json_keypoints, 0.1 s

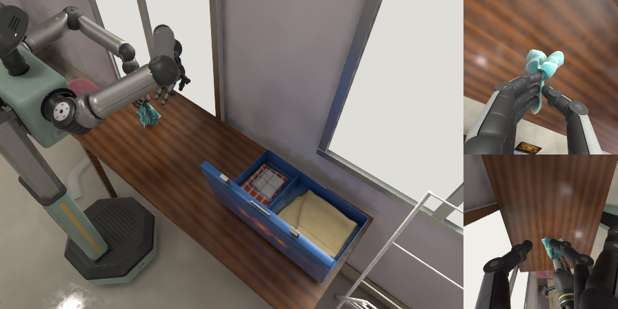R 547 -212 360, -1 7 -100, -100 2 1, 27, tips 0 -23 145, 23 102 129, 0 21 146, -23 101 131. L 482 8 184, 1 -1 -100, 45 -89 1, 0, tips 0 10 145, 23 -8 147, 0 -8 147, -23 -8 147. Base. Camera -194 -1165 1452, 46 39 -80, 64 -76 0
{"right": {"points": [547.7, -220.2, 479.3, 570.1, -212.6, 359.3, 523.4, -211.8, 359.7], "thumb": [0.0, -22.9, 144.8], "index": [23.0, 102.3, 129.4], "middle": [0.0, 21.5, 146.4], "ring": [-23.0, 100.9, 130.8]}, "left": {"points": [481.2, 9.4, 303.9, 486.5, -0.9, 184.0, 477.3, 17.0, 183.7], "thumb": [0.0, 9.8, 144.9], "index": [23.0, -7.7, 146.5], "middle": [0.0, -8.0, 147.1], "ring": [-23.0, -7.8, 146.7]}, "base": [0.0, 0.0, 0.000]}

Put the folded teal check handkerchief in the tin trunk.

{"right": {"points": [547.5, -220.6, 478.4, 569.9, -213.1, 358.4, 523.1, -212.2, 358.9], "thumb": [0.0, -23.8, 144.7], "index": [23.0, 102.6, 129.2], "middle": [0.0, 21.8, 146.7], "ring": [-23.0, 103.2, 128.5]}, "left": {"points": [481.5, 10.4, 310.1, 486.9, 0.2, 190.3, 476.0, 16.9, 190.0], "thumb": [0.0, 7.5, 144.0], "index": [23.0, -8.1, 146.8], "middle": [0.0, -3.5, 145.3], "ring": [-23.0, -7.4, 146.6]}, "base": [0.0, -0.2, 0.000]}
